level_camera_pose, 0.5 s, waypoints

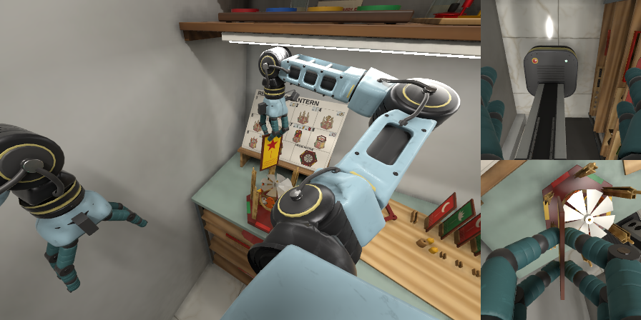R 112 308 512, 10 100 1, 47 -4 -88, 0, tips 19 -6 130, 19 7 130, -19 7 130, -19 -6 130. L -264 345 158, 0 100 0, 50 0 86, 112, tips 19 66 131, 19 -66 131, -19 -66 131, -19 66 131. Base. Head -60 39. Camera 1458, 0 63 77, 100 0 0
R528577378510600501547496412000t500500500i500500500m500500500r500500500 L434586290500600500550500586112t500500500i500500500m500500500r500500500 B500500500 E500500

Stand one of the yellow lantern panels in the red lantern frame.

R522577381509600501551496414000t500522486i500465472m500464472r500534474 E501500
